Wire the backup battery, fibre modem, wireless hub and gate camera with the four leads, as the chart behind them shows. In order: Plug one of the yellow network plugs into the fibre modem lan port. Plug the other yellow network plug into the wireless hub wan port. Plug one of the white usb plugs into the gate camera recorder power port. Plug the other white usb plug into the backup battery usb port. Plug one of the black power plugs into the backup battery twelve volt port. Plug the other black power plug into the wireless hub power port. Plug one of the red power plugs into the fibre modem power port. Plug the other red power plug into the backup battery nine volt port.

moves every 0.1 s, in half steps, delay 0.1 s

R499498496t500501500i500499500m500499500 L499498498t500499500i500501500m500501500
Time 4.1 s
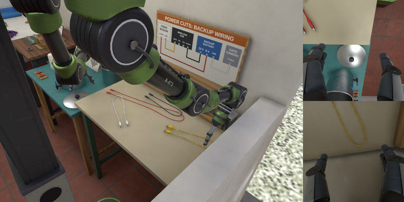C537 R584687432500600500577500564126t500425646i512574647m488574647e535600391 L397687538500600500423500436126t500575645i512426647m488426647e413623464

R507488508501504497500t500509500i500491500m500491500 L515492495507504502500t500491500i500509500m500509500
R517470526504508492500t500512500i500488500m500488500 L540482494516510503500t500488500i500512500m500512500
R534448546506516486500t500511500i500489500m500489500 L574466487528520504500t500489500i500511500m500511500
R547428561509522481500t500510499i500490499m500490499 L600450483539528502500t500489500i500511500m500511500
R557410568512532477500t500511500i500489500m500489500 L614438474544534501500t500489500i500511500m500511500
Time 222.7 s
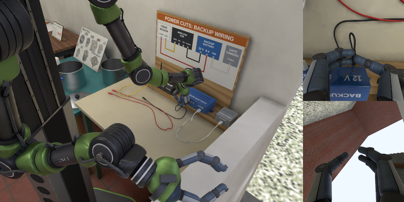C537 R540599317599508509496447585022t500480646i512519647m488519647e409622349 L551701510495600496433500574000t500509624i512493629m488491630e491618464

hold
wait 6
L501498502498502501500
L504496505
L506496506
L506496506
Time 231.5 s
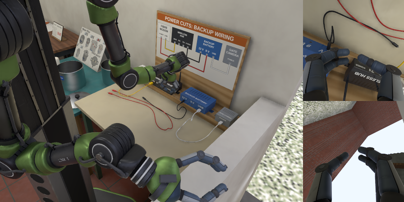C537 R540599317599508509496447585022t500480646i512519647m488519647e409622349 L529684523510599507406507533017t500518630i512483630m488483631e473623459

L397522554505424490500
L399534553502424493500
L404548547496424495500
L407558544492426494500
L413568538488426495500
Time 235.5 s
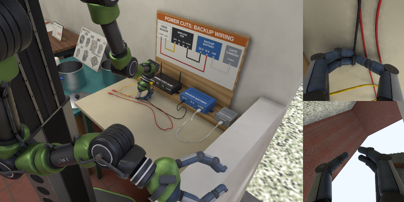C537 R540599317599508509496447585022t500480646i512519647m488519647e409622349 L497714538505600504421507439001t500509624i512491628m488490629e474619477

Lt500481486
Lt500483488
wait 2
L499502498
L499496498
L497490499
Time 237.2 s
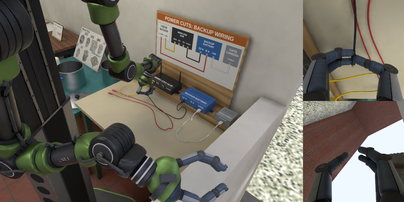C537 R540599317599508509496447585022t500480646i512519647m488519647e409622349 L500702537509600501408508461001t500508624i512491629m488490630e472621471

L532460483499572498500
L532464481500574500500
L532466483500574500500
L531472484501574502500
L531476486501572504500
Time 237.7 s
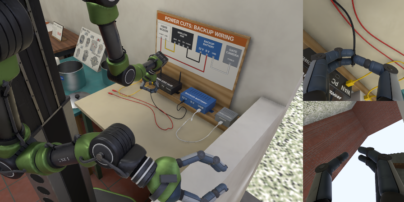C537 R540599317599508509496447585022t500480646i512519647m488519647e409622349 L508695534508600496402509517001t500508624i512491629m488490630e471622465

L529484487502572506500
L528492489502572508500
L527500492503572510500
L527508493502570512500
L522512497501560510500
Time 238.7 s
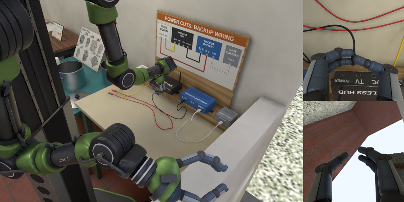C537 R540599317599508509496447585022t500480646i512519647m488519647e409622349 L516696532495600496433500574001t500508624i512491629m488490630e471623461

hold
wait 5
L518508496
L536518495
L545520496
L542518499502498499500
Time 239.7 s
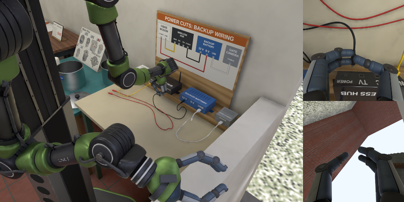C537 R540599317599508509496447585022t500480646i512519647m488519647e409622349 L521699531495600496433500574001t500508624i512491629m488490630e474622462

L534514502
L527508506
L519504509
L515500508499500498500
L511500507
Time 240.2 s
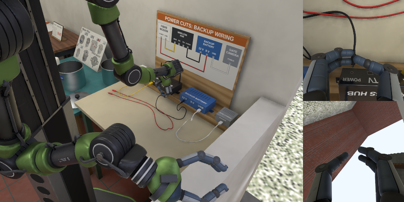C537 R540599317599508509496447585022t500480646i512519647m488519647e409622349 L526700533496600496432500574001t500508624i512491629m488490630e479621466

L508498506
L504498505
hold
hold
hold
hold
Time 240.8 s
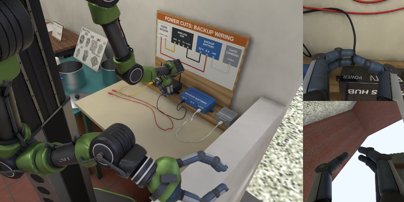C537 R540599317599508509496447585022t500480646i512519647m488519647e409622349 L527700534496600496432500574001t500508624i512491629m488490630e480620467

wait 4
L501498502
L504498505502498499500
L506498506
L506498506
L506498506
L504498507
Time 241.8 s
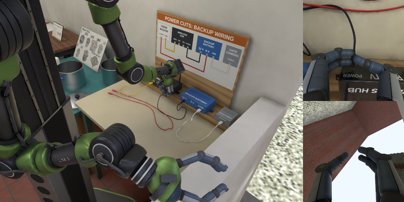C537 R540599317599508509496447585022t500480646i512519647m488519647e409622349 L529701535496600497432500573001t500508624i512491629m488490630e481620468

L504496505
L504496505
L504498505
hold
hold
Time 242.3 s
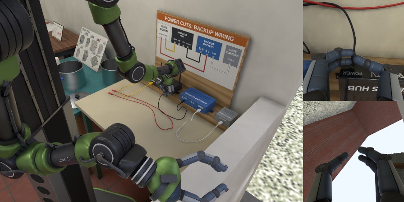C537 R540599317599508509496447585022t500480646i512519647m488519647e409622349 L530701536496600497432500573001t500508624i512491629m488490630e483619470

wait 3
L503496503
L504496505
L507496508501502497500
L509498510
L512498513
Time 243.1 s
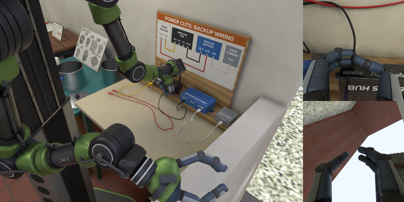C537 R540599317599508509496447585022t500480646i512519647m488519647e409622349 L530701536496600497432500574001t500508624i512491629m488490630e483619470

L513496515
L516496516501500497500
L516496518
L519496519503500497500
hold
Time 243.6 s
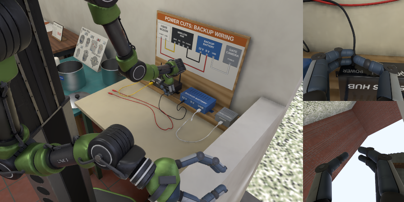C537 R540599316599507509496447585022t500480646i512519647m488519647e409622349 L531701537497600497432500574001t500508624i512491630m488490630e484618471

hold
Lt500482486i500518487m500520487
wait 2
L507496508500500500500
L503496503498500501500
L498496501
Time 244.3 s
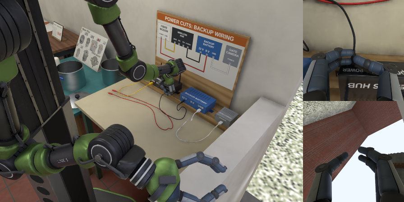C537 R540599316599507509496447585022t500480646i512519647m488519647e409622349 L531701537497600498432500574001t500508624i512491630m488490630e484619471

L497496497498498501500
L494496495
L494496495499498503500
hold
hold
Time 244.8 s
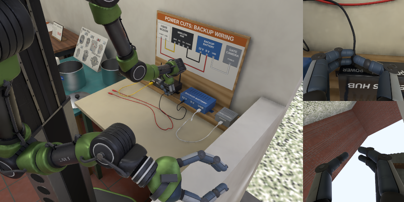C537 R540599317599508509497447585022t500480646i512519647m488519647e409622349 L531701537496600497432500573001t500508624i512491629m488490630e484619471

L497496499500500500500
L498496501
hold
hold
hold
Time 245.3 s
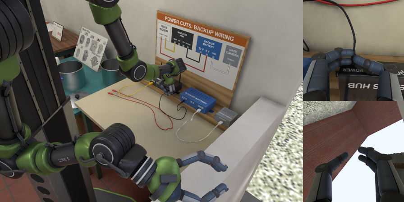C537 R540599317599508509496447585022t500480646i512519647m488519647e409622349 L531700537496600497432500573001t500508624i512491629m488490630e484619471

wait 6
Lt500483488i500517489m500518488
Lt500492495i500508494m500510493
Lt500504503i500497500m500498499
Lt500510505i500492501m500493500
Lt500511506i500491501m500493501
L499500498t500510505m500493501
Lt500503501i500497500
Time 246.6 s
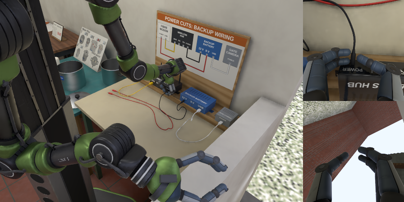C537 R540599317599508509496447585022t500480646i512519647m488519647e409622349 L531700537496600497432500573018t500519630i512483631m488483631e484619471

Lm500497500
Lt500498499
hold
L498494501
L498486501m500500501
L497478499m500501500
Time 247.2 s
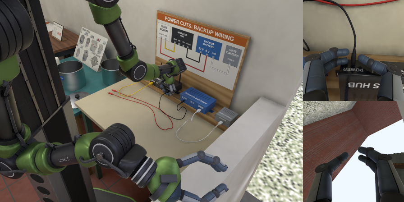C537 R540599317599508509496447585022t500480646i512519647m488519647e409622349 L531700537496600497432500573020t500518630i512483630m488480631e484619471

L494470495
L491460492m500502499
L485446486
L480442483
L479446481m500501500
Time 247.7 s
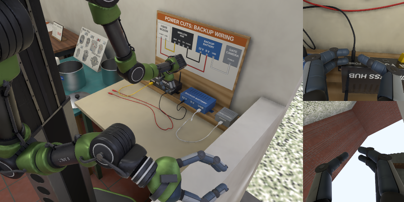C537 R540599317599508509496447585022t500480646i512519647m488519647e409622349 L530691536496600497432500573019t500518630i512483630m488482630e480620467

L483458486
hold
L494488495
hold
hold
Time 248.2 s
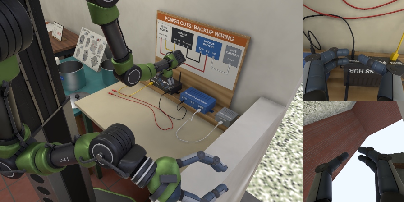C537 R540599317599508509496447585022t500480646i512519647m488519647e409622349 L528686534496600497432500573018t500518630i512483630m488483630e478621465

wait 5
L497498499
hold
hold
L475494502499488498500t500501500i500499500m500499500
L453492504499472496500
L433492507498452494500
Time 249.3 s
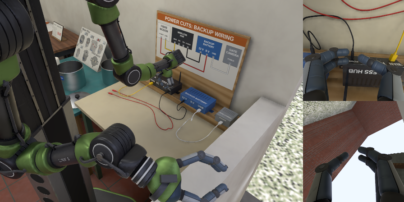C537 R540599317599508509496447585022t500480646i512519647m488519647e409622349 L524686534498600496426501567020t500519630i512482630m488482630e477622465

L423494510496438495500
L421494508497430497500
L419498509497428499500
L419500509500426500500
L419502509501428502500
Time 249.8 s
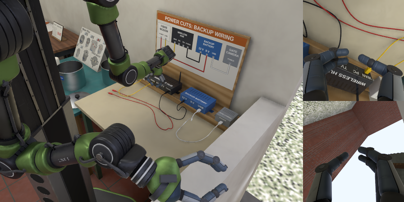C537 R540599317599508509496447585022t500480646i512519647m488519647e409622349 L510685536502600495404504529020t500519630i512482630m488482630e473622466

L427504507503440501500
L440504504502454499500
L461502502502472499500
hold
hold
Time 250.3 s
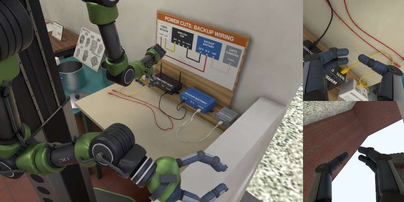C537 R540599317599508509496447585022t500480646i512519647m488519647e409622349 L499686537504600497400504498020t500519630i512482630m488482630e470622466

hold
hold
B501501505
B504506519
B508512537
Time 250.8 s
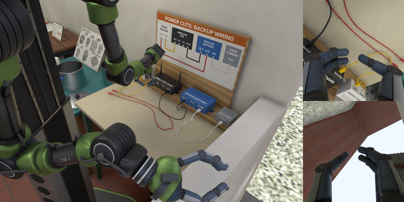C537 R543599320599507511494447585022t500480646i512519647m488519647e411622349 L496686539504600497400504495020t500519630i512482630m488482630e469622467

B510516550
B511517554
B511516550
B508512539
B504506521
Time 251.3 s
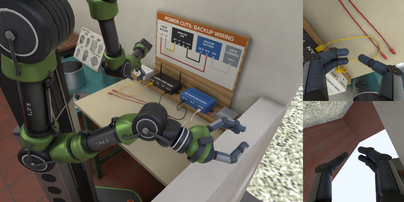C537 R564599351595508529479448583022t500480646i512519647m488519647e428622355 L478687558504600497403503477020t500519630i512482630m488482630e464622481

hold
hold
hold
hold
hold
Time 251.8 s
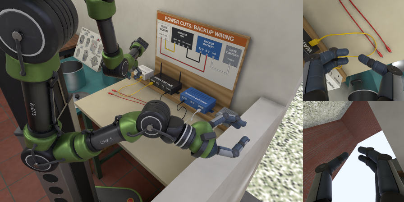C537 R563599350595507530478447582022t500480646i512519647m488519647e429622355 L476686557504600498403504476020t500519630i512482630m488482630e463622481

hold
hold
hold
hold
hold
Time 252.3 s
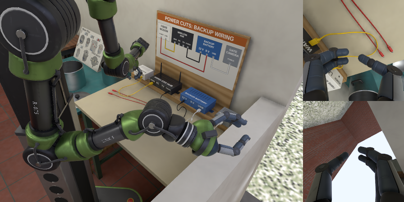C537 R564599351595508530478447582022t500480646i512519647m488519647e429622355 L476686558504600498403504476020t500519630i512482630m488482630e463622482

hold
hold
L476498510504488501500
L450498520508474504500
L418504526512454505500
